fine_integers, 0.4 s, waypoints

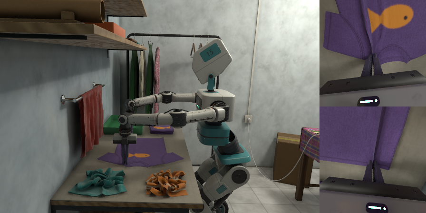R 627 -113 735, 0 0 -100, 100 6 0, 5. L 601 321 734, 0 0 -100, -100 -5 0, 6. Base. Camera 407 1674 1349, 0 -98 -20, -100 -1 3
62659,-11282,73453,21526,22864,-18,530,60103,32066,73444,22803,-21592,81,596,0,0,0

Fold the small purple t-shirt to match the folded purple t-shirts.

62659,-11320,75020,21528,22855,-44,16,60086,32090,75046,22802,-21592,-13,52,45,1,-1
